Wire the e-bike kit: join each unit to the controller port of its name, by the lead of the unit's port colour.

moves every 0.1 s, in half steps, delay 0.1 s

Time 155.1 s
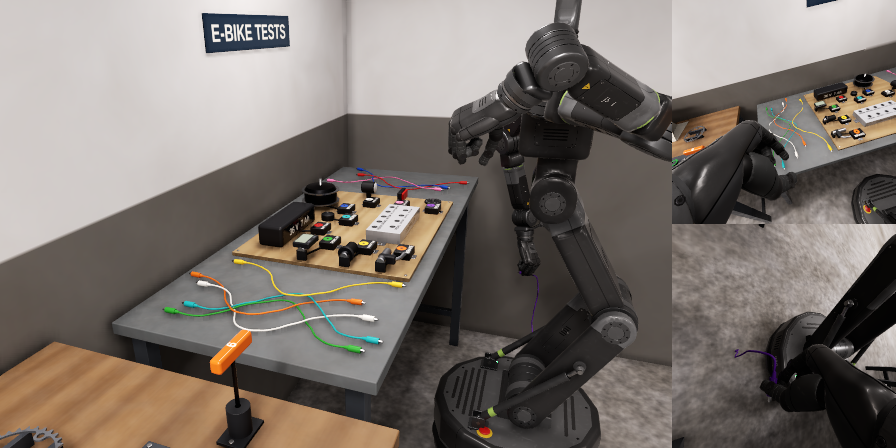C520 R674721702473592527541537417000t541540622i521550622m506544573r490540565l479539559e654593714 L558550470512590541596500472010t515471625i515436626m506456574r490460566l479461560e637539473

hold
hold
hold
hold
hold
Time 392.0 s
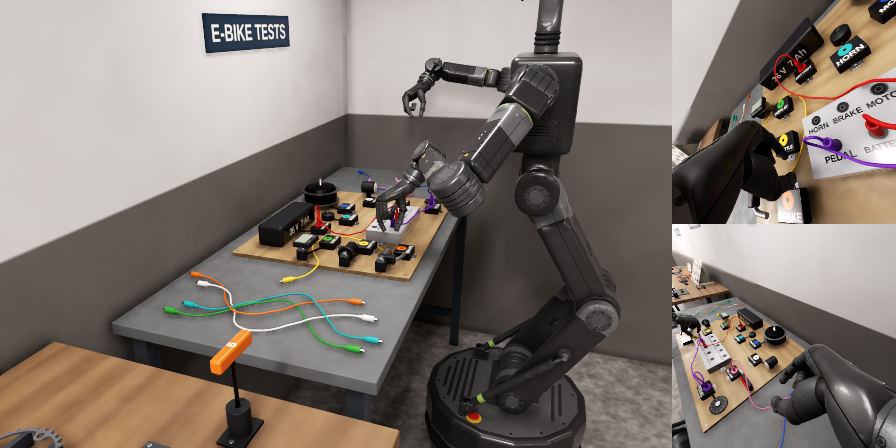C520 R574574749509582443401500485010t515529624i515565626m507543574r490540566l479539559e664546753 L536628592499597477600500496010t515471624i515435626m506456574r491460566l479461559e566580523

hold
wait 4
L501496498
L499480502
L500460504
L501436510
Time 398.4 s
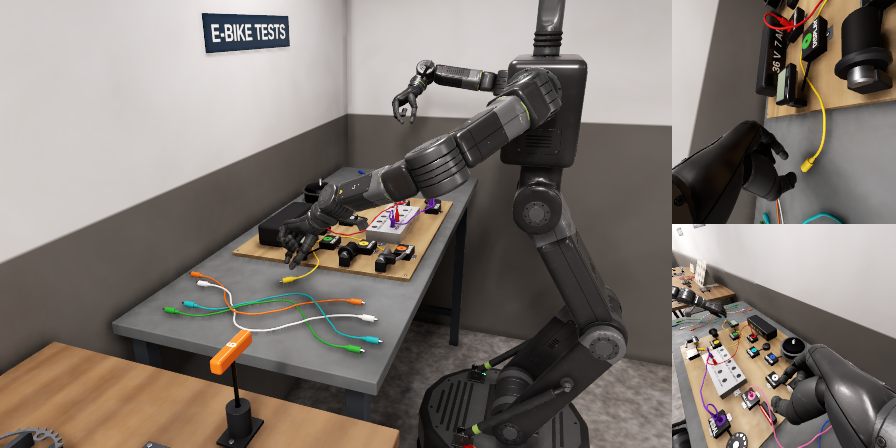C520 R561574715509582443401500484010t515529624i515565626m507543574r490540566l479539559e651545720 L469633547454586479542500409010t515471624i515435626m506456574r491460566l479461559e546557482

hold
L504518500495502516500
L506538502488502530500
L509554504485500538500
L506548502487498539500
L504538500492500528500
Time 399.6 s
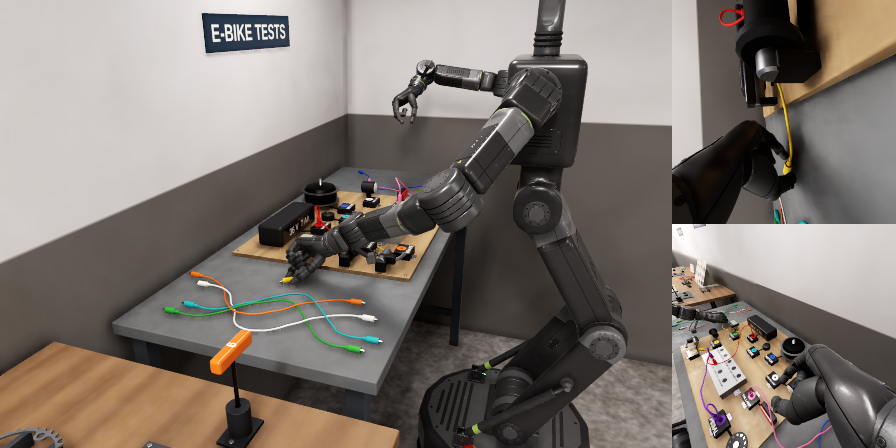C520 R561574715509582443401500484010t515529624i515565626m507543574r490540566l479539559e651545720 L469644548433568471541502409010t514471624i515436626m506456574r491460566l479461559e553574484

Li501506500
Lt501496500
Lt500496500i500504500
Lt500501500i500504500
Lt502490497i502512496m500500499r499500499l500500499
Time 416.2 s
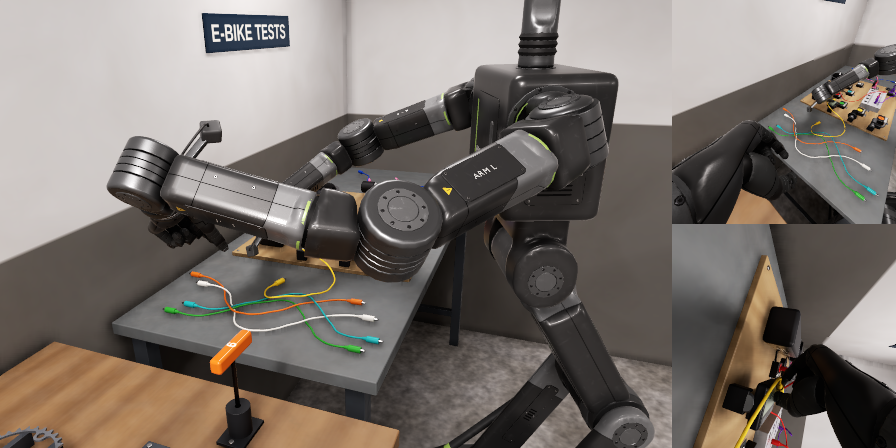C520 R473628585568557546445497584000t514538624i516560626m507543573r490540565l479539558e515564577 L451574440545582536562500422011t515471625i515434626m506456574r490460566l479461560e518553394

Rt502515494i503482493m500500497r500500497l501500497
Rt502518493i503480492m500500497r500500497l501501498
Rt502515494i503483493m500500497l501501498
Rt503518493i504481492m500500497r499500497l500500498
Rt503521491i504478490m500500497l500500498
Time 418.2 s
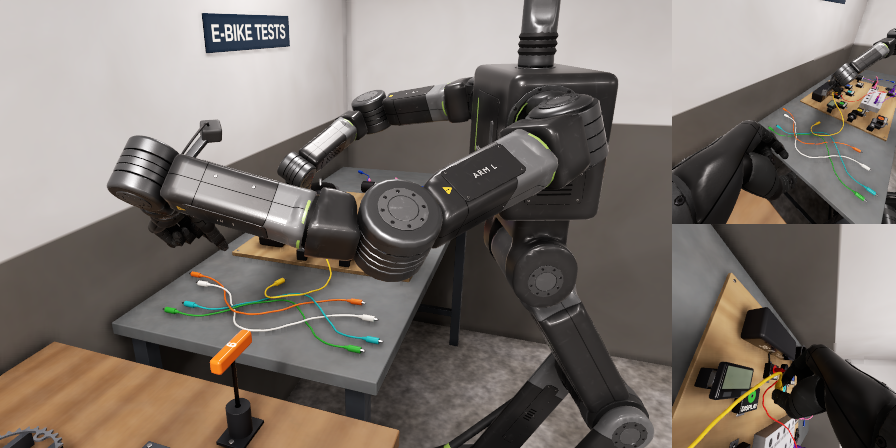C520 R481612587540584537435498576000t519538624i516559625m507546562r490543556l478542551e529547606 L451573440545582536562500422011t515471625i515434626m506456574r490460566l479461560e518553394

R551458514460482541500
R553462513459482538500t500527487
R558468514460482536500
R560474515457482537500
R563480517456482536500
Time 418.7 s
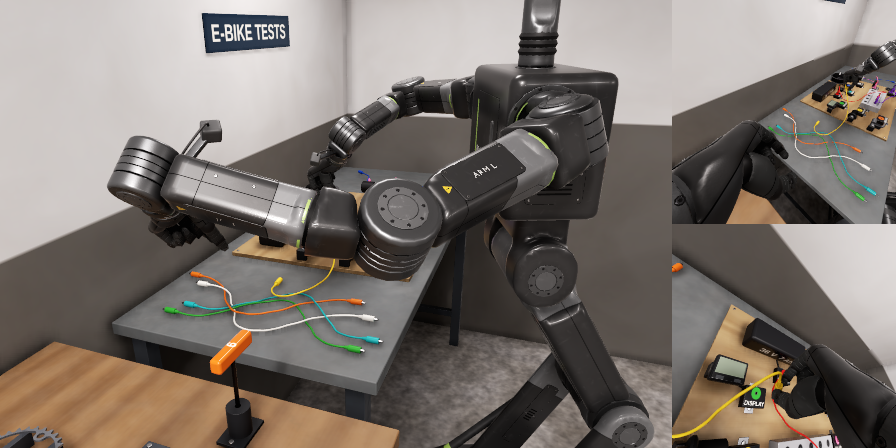C520 R493605589506599509424499565000t519538624i516559625m507546562r490543556l478542551e560541627 L451574440545582536562500422011t515471625i515434626m506456574r490460566l479461560e517553394

R562484518454482535500
R564494520455480533500t499527487
R564508520454478530500
R566532519454476527500e642462487
R564558520456474524500e602480482
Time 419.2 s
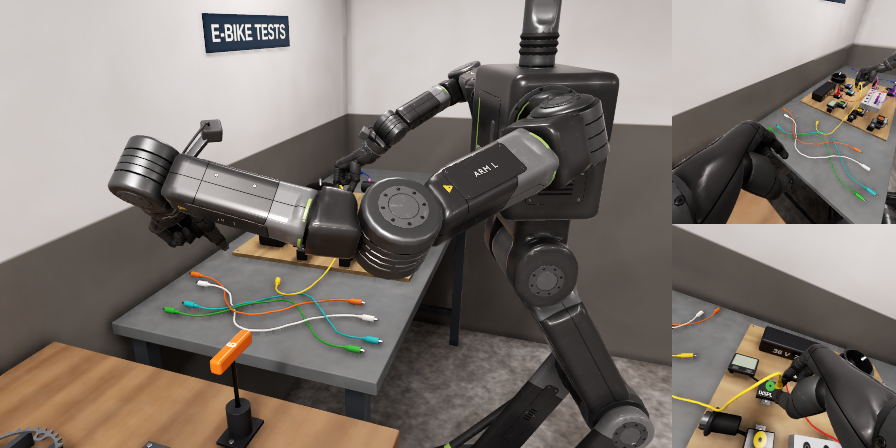C520 R506605592482594470414499552000t518538624i516559625m507546562r490543556l478542551e600532631 L451573440545582536562500422011t515471625i515434626m506456574r490460566l479461560e517553395

R553580517469474515500
R539590513483478508500
R523576505492482502500t499527487i506471485
R513556501496488500500
R507528500
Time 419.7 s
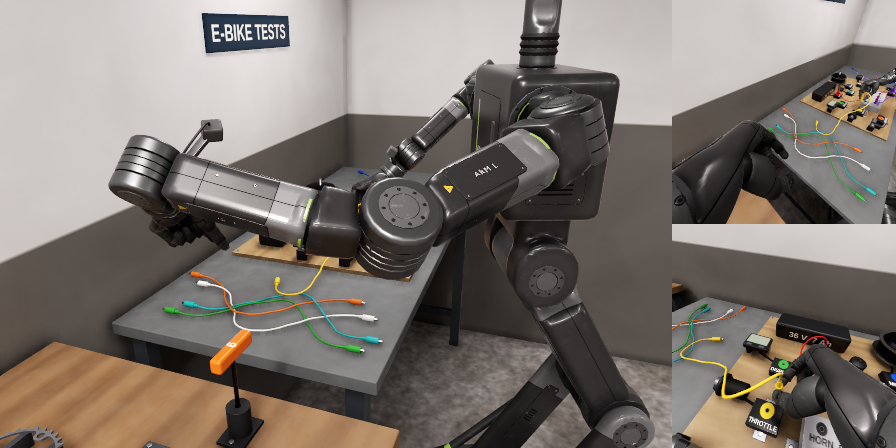C520 R515623594482586453407500536000t517538624i516559625m507546562r490543556l478542551e605535630 L451573440545582536562500422011t515471625i515434626m506456574r490460566l479461560e517553395

Rt498520492i504477490
Rt497511496i503485494l500500499
Ri502486495
Rt503511496
Rt506512496
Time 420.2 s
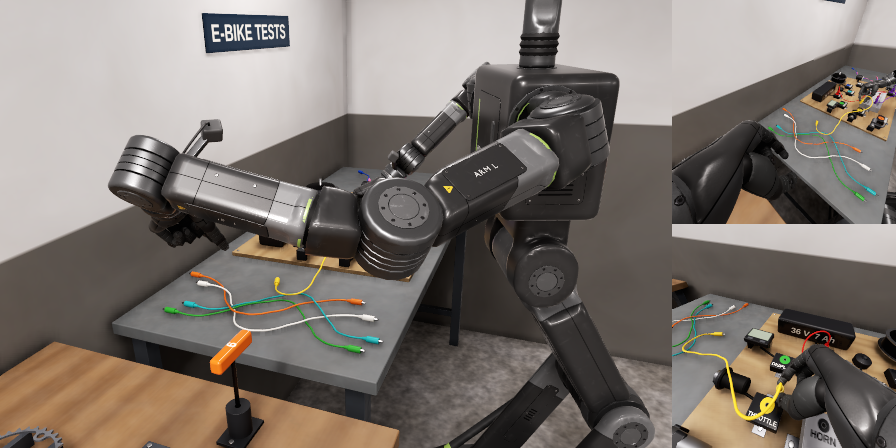C520 R516624594482586452407500536000t510537623i517558625m507546562r490543556l478542550e605535630 L451573440545582536562500422011t515471625i515434626m506456574r490460566l479461560e517553395

hold
hold
hold
hold
R499498497
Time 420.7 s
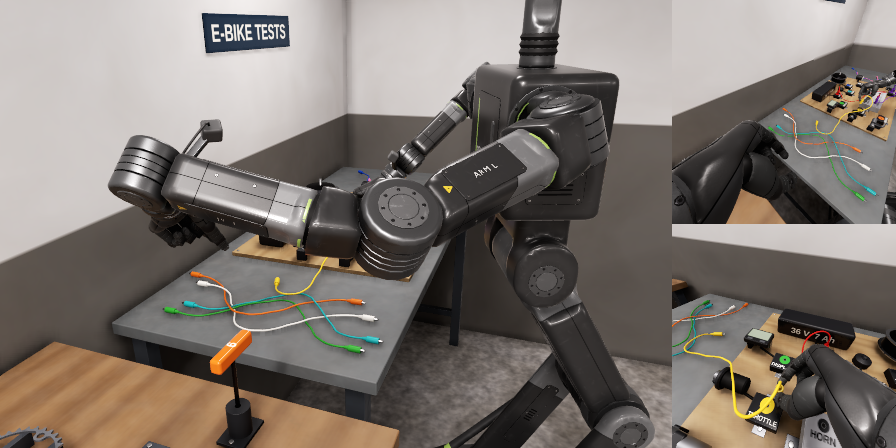C520 R516624594482586453407500536000t512537624i517558625m507546562r490543556l478542550e605535630 L451574440545582536562500422011t515471625i515434626m506456574r490460566l479461560e517553395

Rt505513496i500488495l500500501
hold
hold
hold
hold
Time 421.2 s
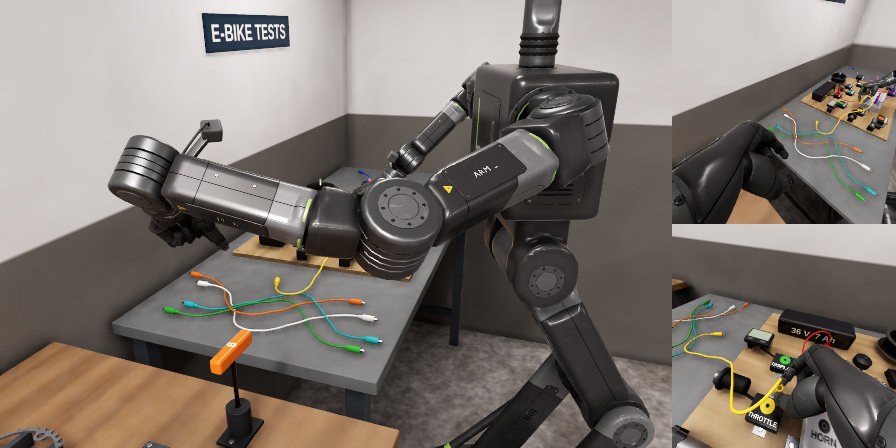C520 R515624594482586453407501536001t514536624i516559625m507546562r490543556l478542551e605535630 L451574440545582536562500422011t515471625i515434626m506456574r490460566l479461560e517553395

R504504491496500500500
R507510481492500497500
R509516475489500495500
R508516477490500494500
R505516484
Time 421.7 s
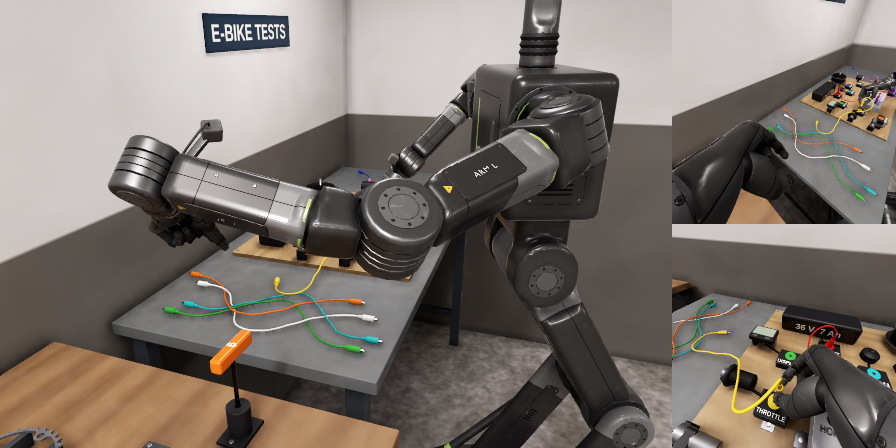C520 R517627590485584447407505536001t515536624i516559625m507546562r490543556l478542551e603537630 L451573440545582536562500422011t515471625i515434626m506456574r490460566l479461560e517553395

R503516492
R501514498
R500510500
R501508498
R501508498
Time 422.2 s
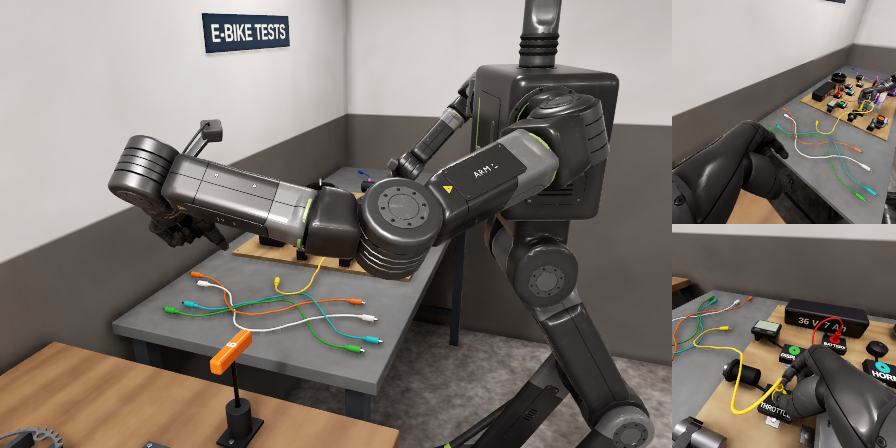C520 R517630589485583447407506536001t515536624i516559625m507546562r490543556l478542551e602540630 L451573440545582536562500422011t515471625i515434626m506456574r490460566l479461560e517553395

hold
hold
Rt501517494i502485495l501500500
Rt501520492i503482493
Rt502523491i504479492
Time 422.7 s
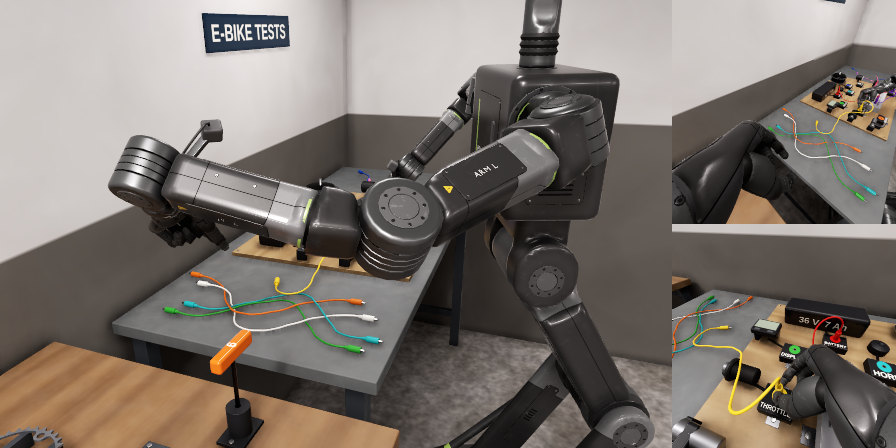C520 R517631589485583447407506536000t516537624i516558625m507546562r490543556l478542551e602540630 L451574440545582536562500422011t515471625i515434626m506456574r490460566l479461560e517553395

Rt502525489i504476489
Rt503528487i504474487
Rt504528487i501472486
hold
hold
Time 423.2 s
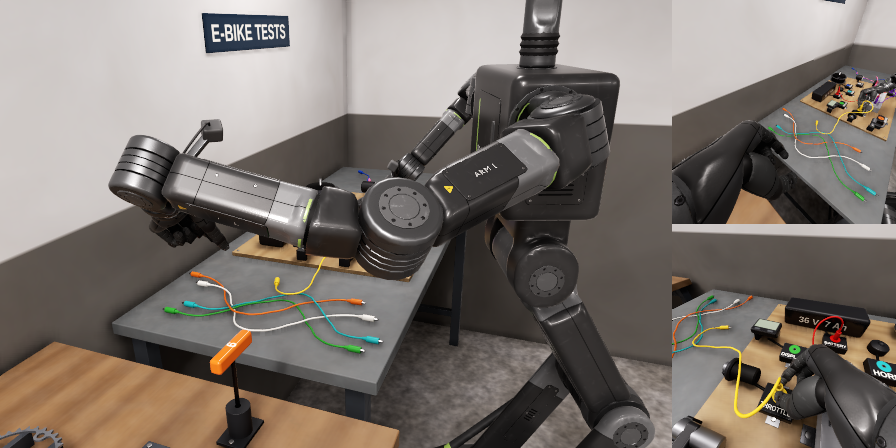C520 R517631589485583447407506536000t514538624i516558625m507546562r490543556l478542551e602540630 L451573440545582536562500422011t515471625i515434626m506456574r490460566l479461560e517553395

R503504499
R504508500
R503510502e492500502
R505512503e486494503
R505514503e483494504
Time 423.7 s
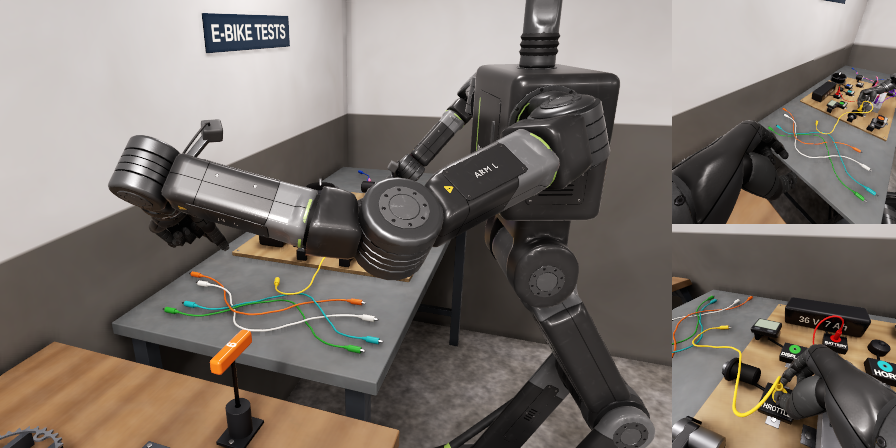C520 R517632589485583446407506536000t515538624i516558625m507546562r490543556l478542551e601540631 L452573440545582536562500422011t515471625i515434626m506456574r490460566l479461560e517553395

R506516502e484498502
R506514502499500497500
hold
hold
hold
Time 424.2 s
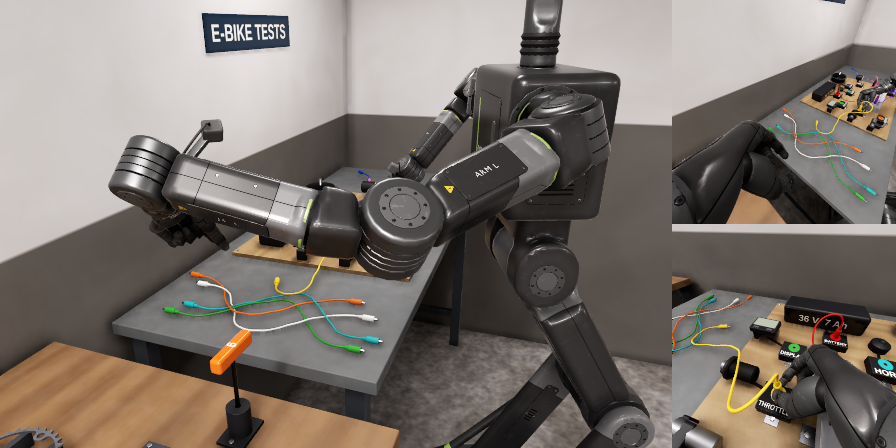C520 R517633590485583446407506536000t518538623i516558625m507546562r490543556l478542551e599539631 L452573440544582536562500422011t515471625i515434626m506456574r490460566l479461560e517553395

R506504499
R506500499
R506496499
R506492499
R506496499
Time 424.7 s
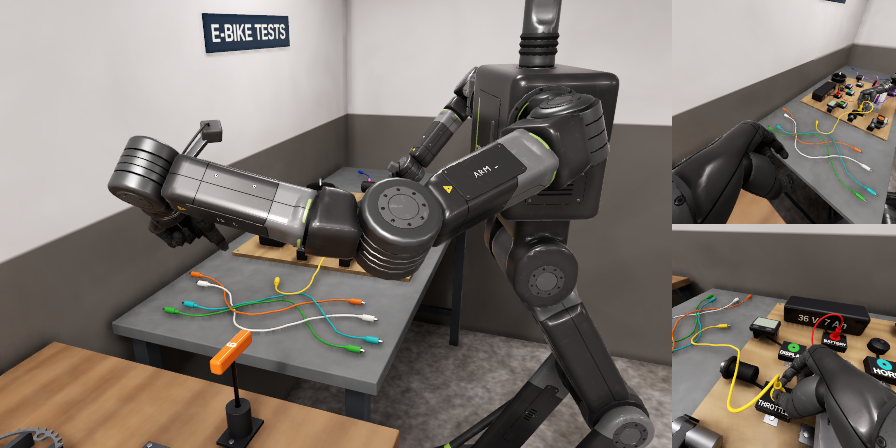C520 R517632590485583446407507536000t517538623i516558625m507546562r490543556l478542551e599538631 L451574440545582536562500422011t515471625i515434626m506456574r490460566l479461560e517553395

R504500498
R504504498
R506506499
R506506499
hold
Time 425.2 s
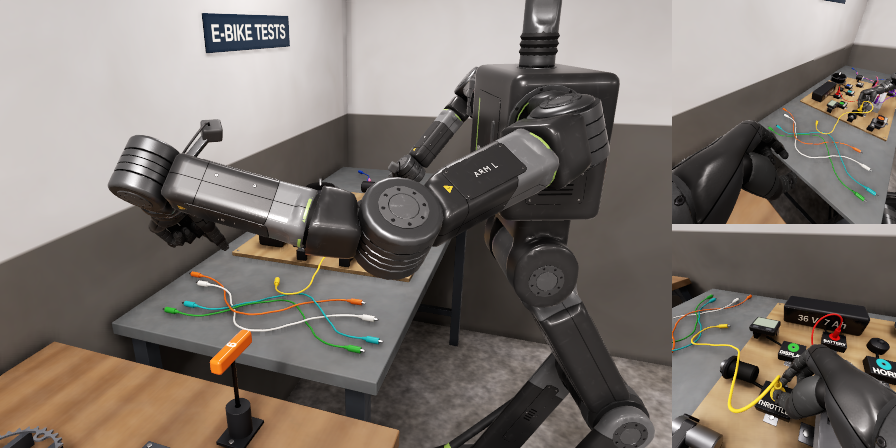C520 R517632590485583446407506536000t517538623i516558625m507546562r490543556l478542551e600539631 L451573440545582536562500422011t515471625i515434626m506456574r490460566l479461560e517553395

hold
R504498498t501521491i504478490
R502494497t500507498i501492498
R502492497t500499500i499500500
R500492496502500501500t500499500i499501500
R500488496512500500500t501499499i500501499
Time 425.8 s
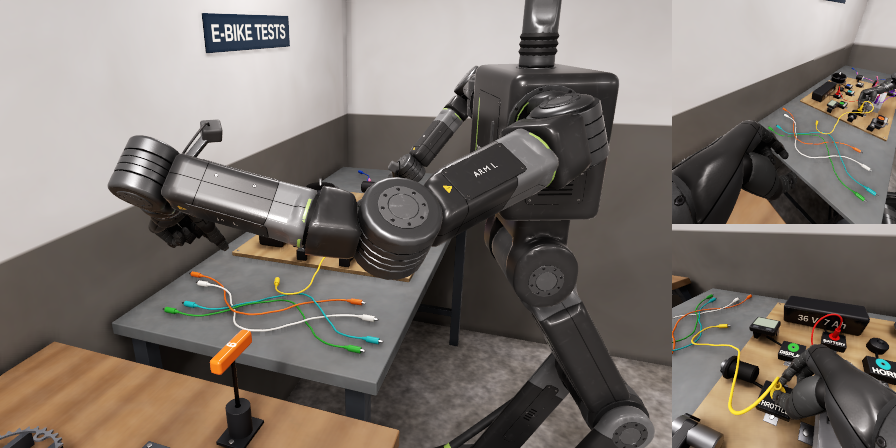C520 R518632590486583446407507536002t516536624i516560626m507546562r490543556l478542551e600538631 L451574440545582536562500422011t515471625i515434626m506456574r490460566l479461560e517553395

R498484492523498498500t501498499i500502499
R499480487530498493500t501498500i499503500
R497478486536498492500i499502500
R498476484540500493500t500497500m500500502r500499502l500499501
R499482490529500495500t499497500m500497504r500496504l501497503
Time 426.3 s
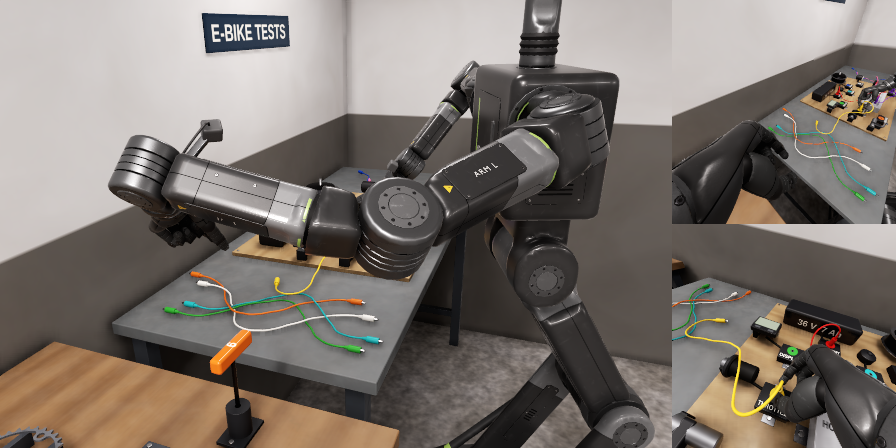C520 R517628589489593465407502536006t517534624i515563625m507546562r490543556l478542551e596534632 L451574440545582536562500422011t515471625i515434626m506456574r490460566l479461560e517553395

Rt498498500m500497506r500499505l500499504
Rt498498501m499499505r500499503l500499503
Rm499500504r500501504l500501504
Rl501499504
R501498498m500500502r500501503l501499504
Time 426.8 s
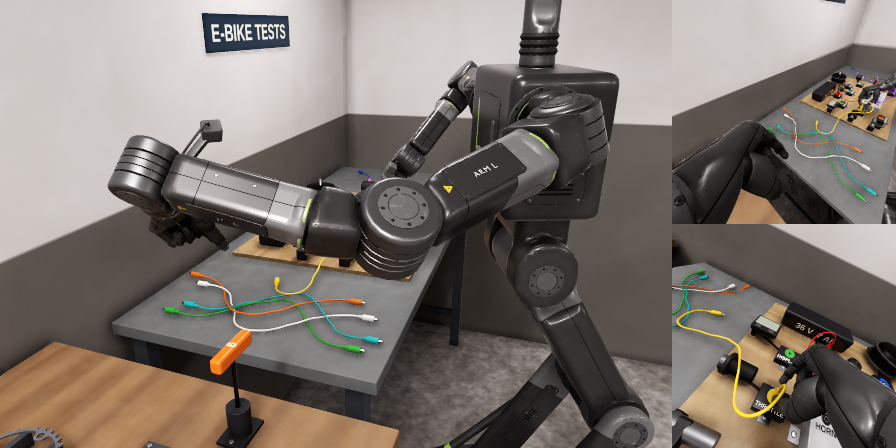C520 R517627588491596474407500536008t515530624i515564625m506543569r490541562l478540556e595534632 L451574440545582536562500422011t515471625i515434626m506456574r490460566l479461560e517553395

Rm500500502r500500502
Rt500505500i501496500m500501505r500499503
R498500499m500501504
Rt500505500r500499501
Rt500504500i500496500
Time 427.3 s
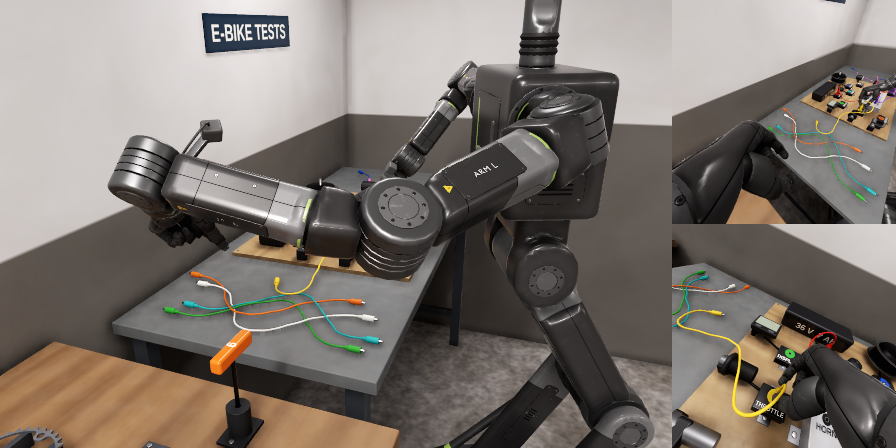C520 R517627588491596474407500536002t515535624i516560625m506544574r490541566l479539559e594535632 L451574440545582536562500422011t515471625i515434626m506456574r490460566l479461560e517553395

hold
Rt500501500i500498500
Rt500505499i500496499m500500499r500500499
Rt500501500i500499500m500500501r500500501
Rt500504499i500497499m500499500r500500499
R500496500t500509497i501492497m500500498r500500498l500501498
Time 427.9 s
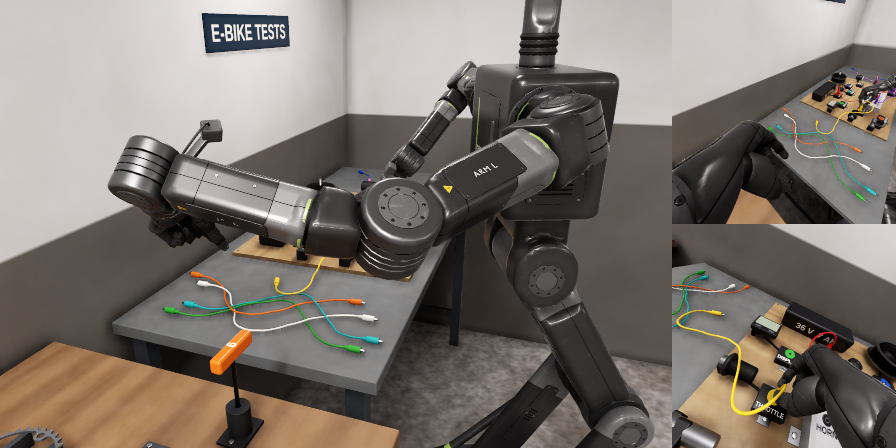C520 R517627588490596474407500536000t515538624i516557625m506543574r490540566l479539559e594535632 L451574440545582536562500422011t515471625i515434626m506456574r490460566l479461560e517553395

R500498500t500508498i501493498m500500497r500500497l501500497
R500502500t500505498i501495498m500500497r500500497l501500497
R503506499t501505498m500500497r500500497l501500498
R503508499t500505498m500500497r500500497l500500498
R503508499t500507498i501493498m500500497r500500497l500500498
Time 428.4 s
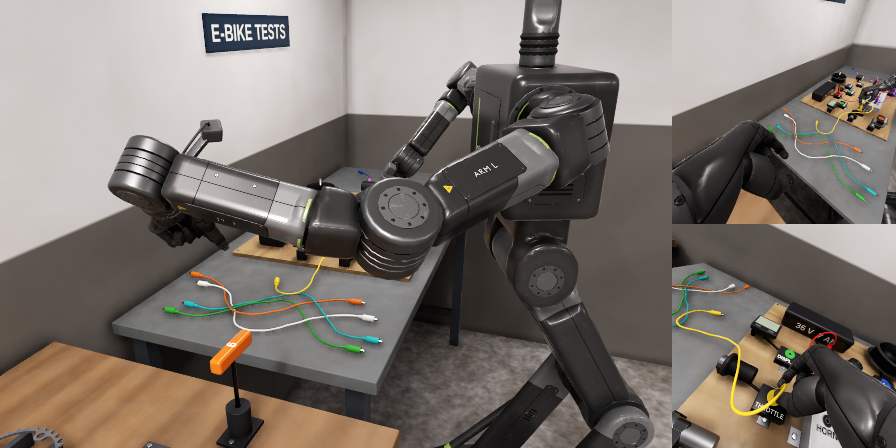C520 R516628588490596474407500536000t516539624i516556625m506544570r490540561l479539556e594535632 L451573440545582536562500422011t515471625i515434626m506456574r490460566l479461560e517553395

Rt500509498i501491498m500500497r500500497l500501498
Rt501510497i502490497m500500497l501501498
Rt501511496i502488496m500500497r500501498l500501498
Rm500500497r500501498l500501498
Rt500509497i501490497m500500497
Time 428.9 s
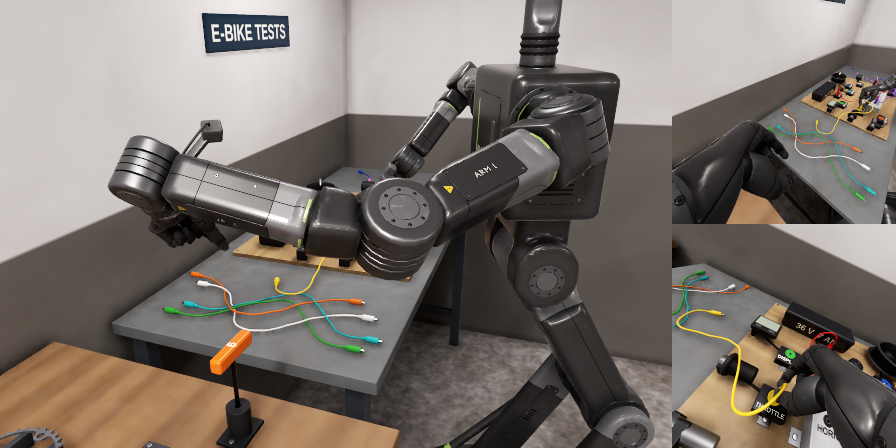C520 R516628588490596474407500536000t516540624i517556625m506544565r490541558l479541552e594535632 L451574440545582536562500422011t515471625i515434626m506456574r490460566l479461560e517553395

Ri501491497m500501498r499501499l500501499
R504506500t500508497r499501499
Rt500507498i501492497m500501499
Rt500506498i501493498r500501499
R504510500r500501500
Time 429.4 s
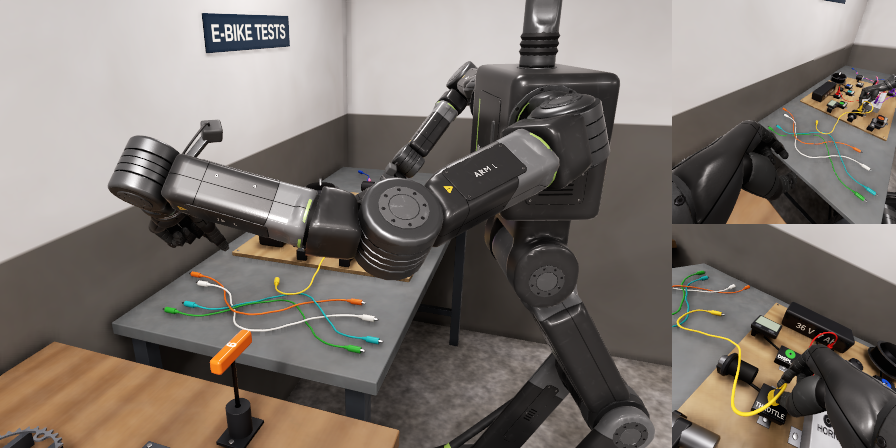C520 R516628588490596474407500536000t516540624i516556625m507545563r490542556l478542551e594535632 L451574440545582536562500422011t515471625i515434626m506456574r490460566l479461560e517553395

R507514500t500507498
R506516502m500500501
R504516500t500506499i501494498
R506520502t500505499i501495498m500499502r500500501l500500501
R506522502t500504499i500496499m500499502
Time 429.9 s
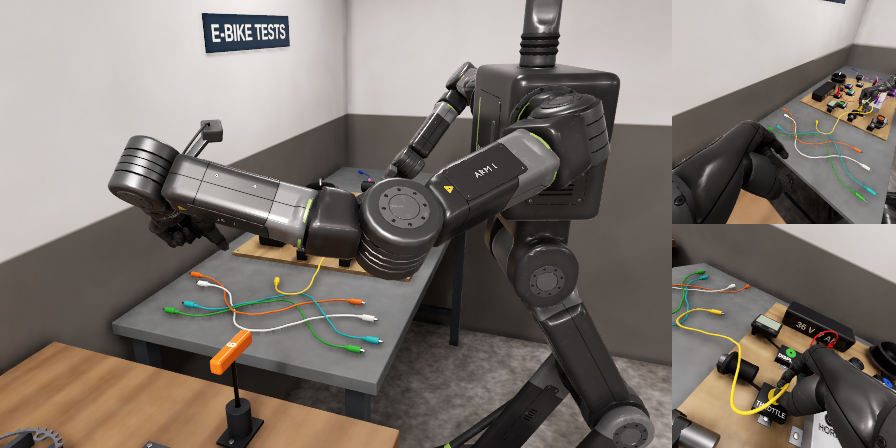C520 R517629588489596474407499536000t516540624i517555625m507545564r490543557l478542551e593535632 L452573440545582536562500422011t515471625i515434626m506456574r490460566l479461560e517553395

R507524504t499503499i500497499m500499503r500499502l501499502
R507526504i500498499m500500503r500499503l501499503
R505522503t499502499m500500503r500499503l501499503
Rt499503499m500500503
Rt499507498i500493498m500500501
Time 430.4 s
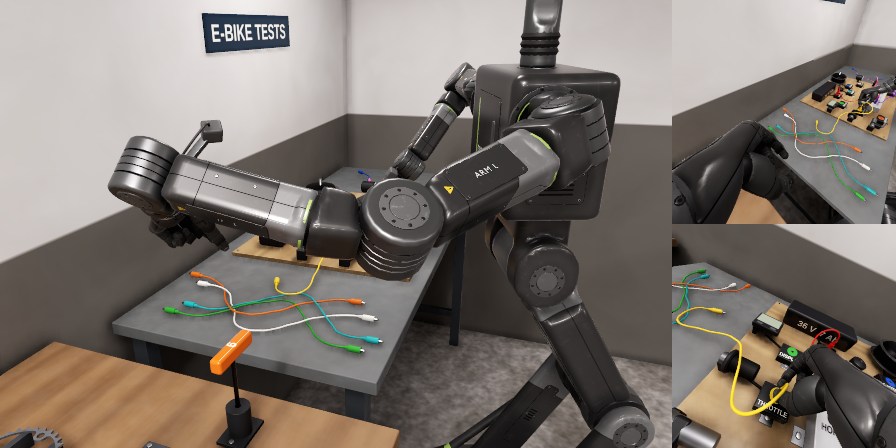C520 R517630588489596474407499536000t517540624i517556625m507544569r490541561l479540555e592536632 L452574440545582536562500422011t515471625i515434626m506456574r490460566l479461560e517553395

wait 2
R507510504t499506498
R505502503
R505494503
R503488502501500498500
R504488500t500508498i502492498m500500499r500500499l500500499
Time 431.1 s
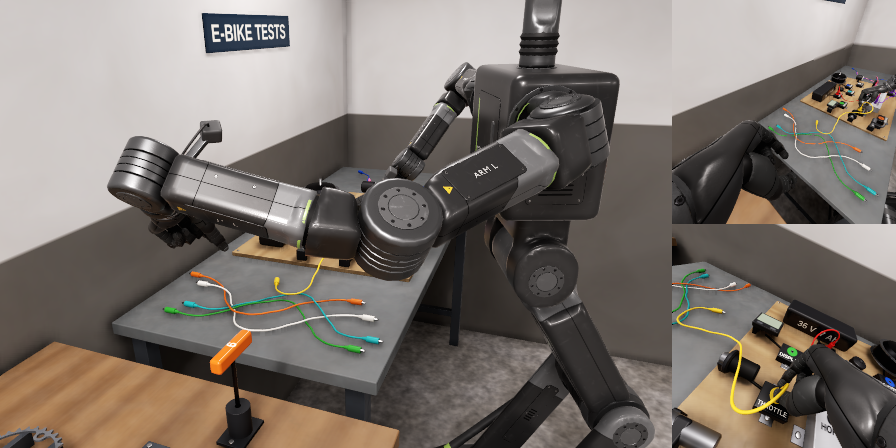C520 R517630588490596474407500536000t516540624i516556625m507544569r490541561l479540555e593535632 L451574440545582536562500422011t515471625i515434626m506456574r490460566l479461560e517553395

Rt500509497i502491497m500500497r500501498l500501498
Rt500508497r500501497
Rt499505498i500494498m500500497l500501498
Rt499503499i500496499
Rt499501499i500498499m499500500
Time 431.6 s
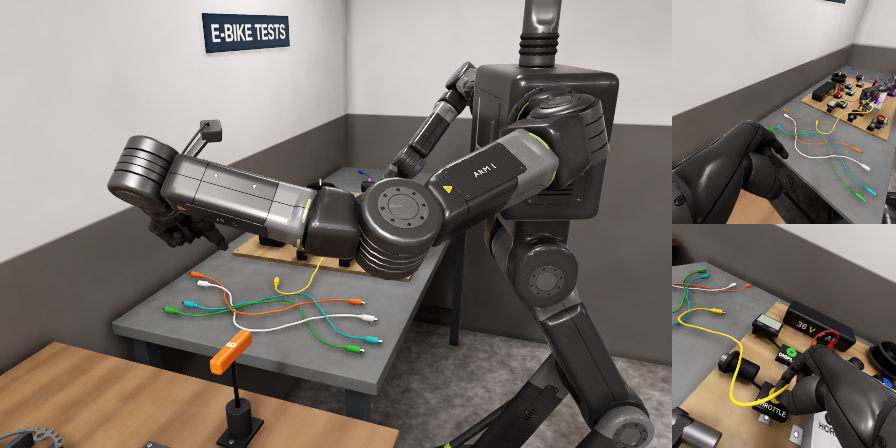C520 R517629588490596474406500535000t516542623i517554625m507544565r490542558l478541552e593535632 L451574440545582536562500422011t515471625i515434626m506456574r490460566l479461560e517553395

Rt499495500i499503500m500499503r500499503l501498502
Rt499489501i498508500m500499507r500499504l500499503
Rt499488501i498510500m500500505l501498506
R502498501i499509501m500500503r500500502
Ri499504500m500500502r500500502l501499504
Ri500501500m500500502r500500502l500500502
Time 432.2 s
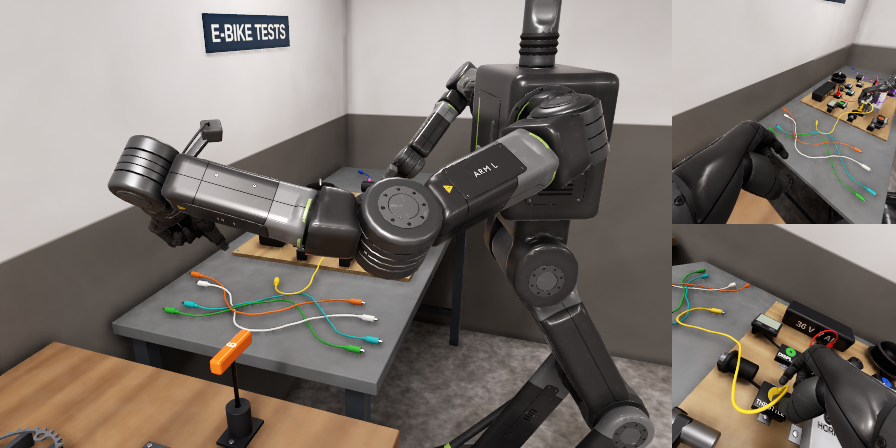C520 R517628588490596474407500536010t515530624i515565625m506543571r490541562l479539558e594535632 L451573440545582536562500422011t515471625i515434626m506456574r490460566l479461560e517553395

Rm500500502r500500502
Rm500500502r500500502
hold
R502484501r500499501
R504460505r500499501
R498432506506498499500
R488412497509496497500
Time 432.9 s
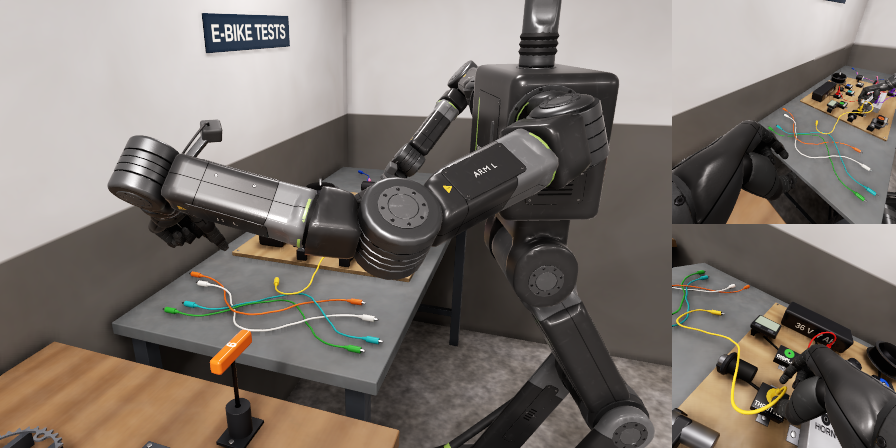C520 R517624589491596474407500536010t515529624i515565625m507543574r490540566l479539560e598532631 L451574440545582536562500422011t515471625i515434626m506456574r490460566l479461560e517553395

R462410473519490493500
R434420443530484491500
R410444418539480487500
R399472406542480487500
R394494403543480489500e285560454
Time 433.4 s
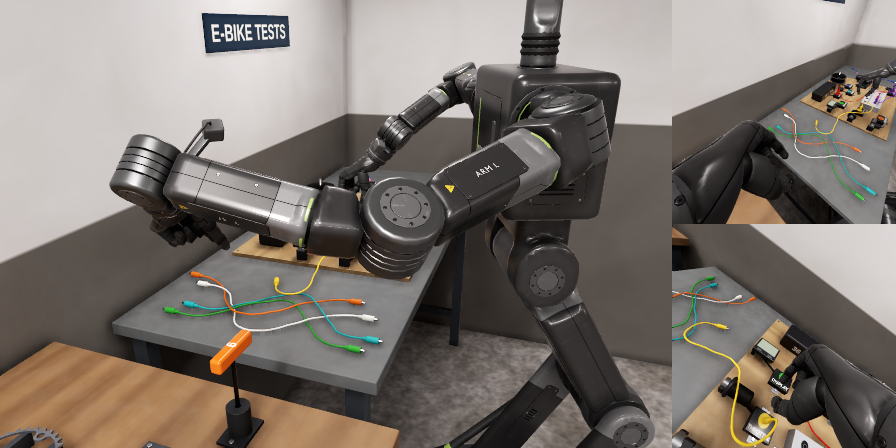C520 R504607579499600495403500525011t515529624i515565625m507543574r490540566l479539560e575540631 L452573440544582536562500422011t515471625i515434626m506456574r490460566l479461560e517553395

R395510404543482492500e294548429
R400526405544480495500e312544405
R406542406545480496500e334542388
R411558412544480498500e361542380
R414572416543480499500e382544369
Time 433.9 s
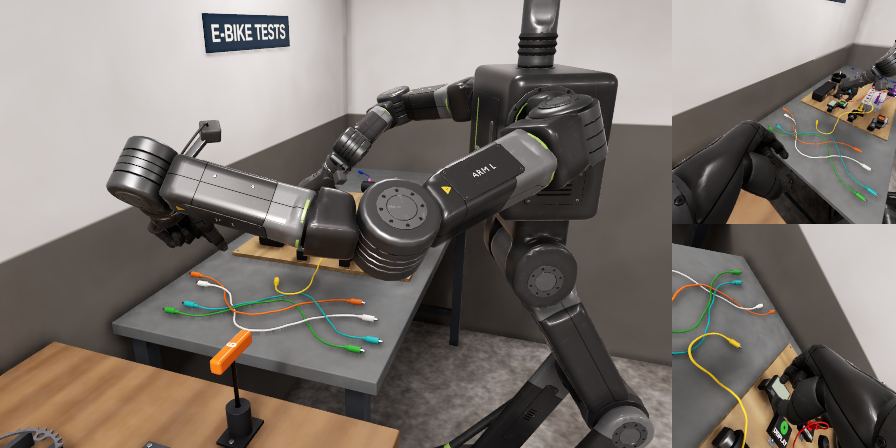C520 R479612558504595532400501509011t515529624i515565625m507543574r490540566l479539560e532551608 L451574440545582536562500422011t515471625i515434626m506456574r490460566l479461560e517553394

R423580427540482500500e410548373
R434580436538482501500e432544380
R451570454529486502500e456538403
R464554467521488504500
R480534483512492503500
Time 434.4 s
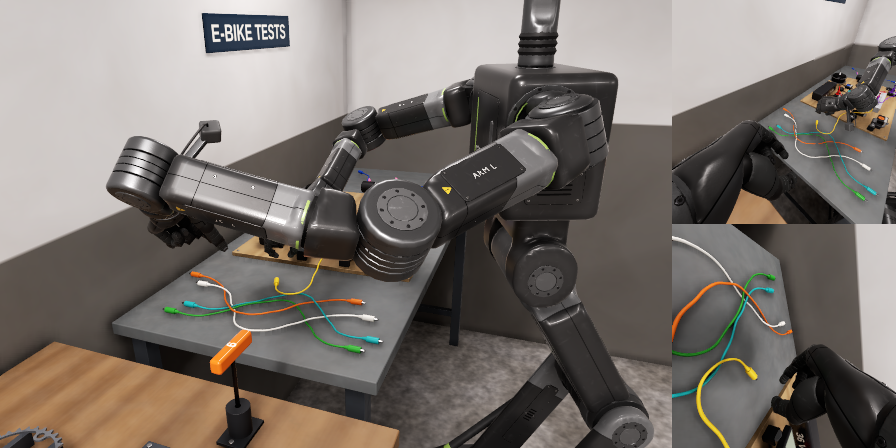C520 R462629543498581559400501496011t515529624i515565625m507543574r490540566l479539560e516560582 L451574440545582536562500422011t515471625i515434626m506456574r490460566l479461560e518553394

R493514493
R500504500
hold
hold
hold
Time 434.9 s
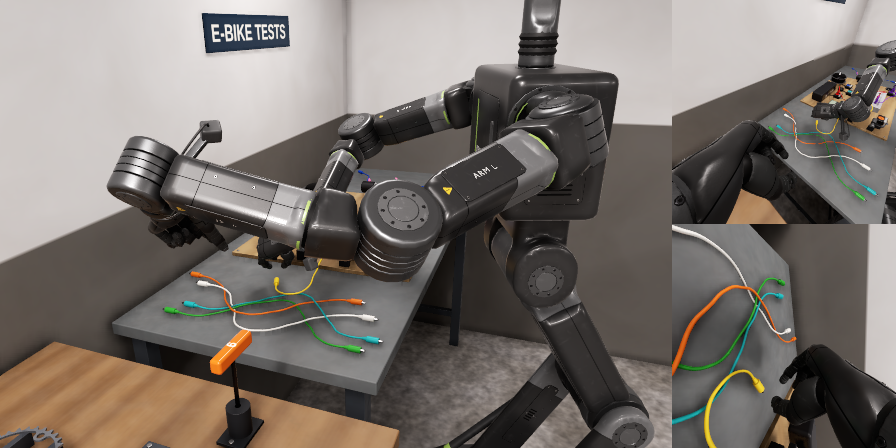C520 R460633542496578562400500493011t515529624i515565625m507543574r490540566l479539560e516561580 L451574440545582536562500422011t515471625i515434626m506456574r490460566l479461560e518553394

hold
hold
R502498504
R504498505
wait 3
R501520498516500501500
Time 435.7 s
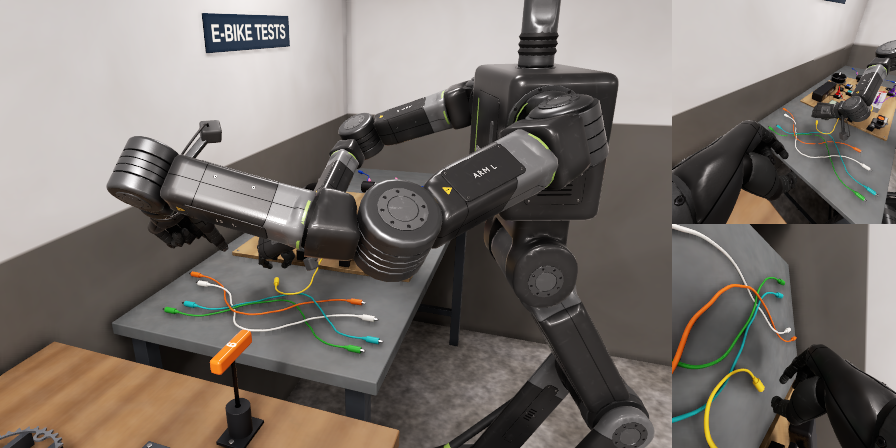C520 R460633542496578562400500493011t515529624i515565625m507543574r490540566l479539560e516561581 L451574440545582536562500422011t515471625i515434626m506456574r490460566l479461560e518553394

R500542496533502504500
R501556491542502505500
R498550492541500507500
R500538496527500506500
R503526499
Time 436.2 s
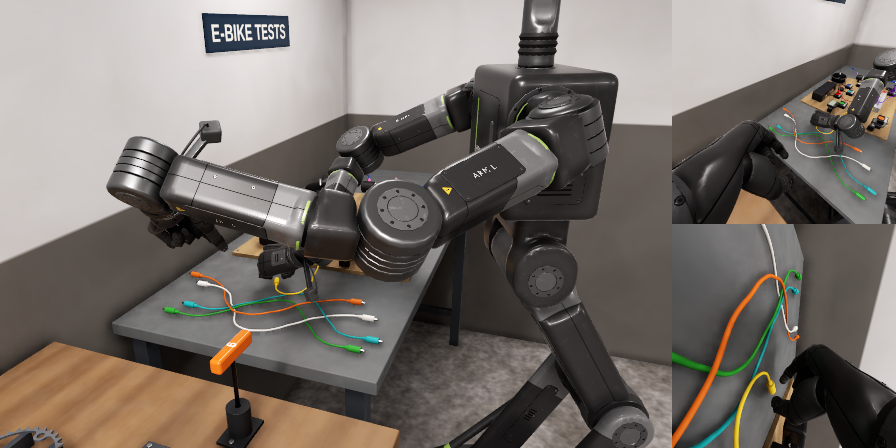C520 R460642541494559581400499494011t515529624i515565625m507543574r490540566l479539560e515571564 L451574440545582536562500422011t515471625i515434626m506456574r490460566l479461560e518553394

hold
hold
R502500501
Rt501500500
L502498501
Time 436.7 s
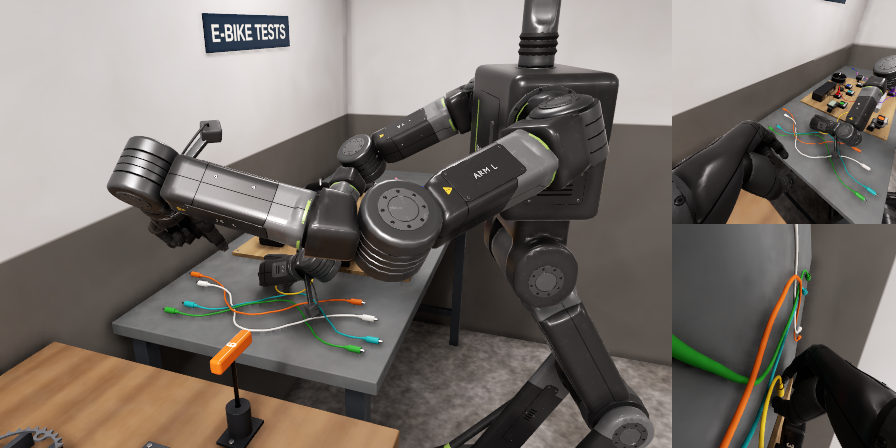C520 R460645541494557582400498494010t514529624i515565625m507543574r490540566l479539560e515572563 L451574440545582536562500422011t515471625i515434626m506456574r490460566l479461560e518553394

Rt501505500i500496500
R502498501
Ri500496500
Rt502504500i501495500
Rt501504500i501495500
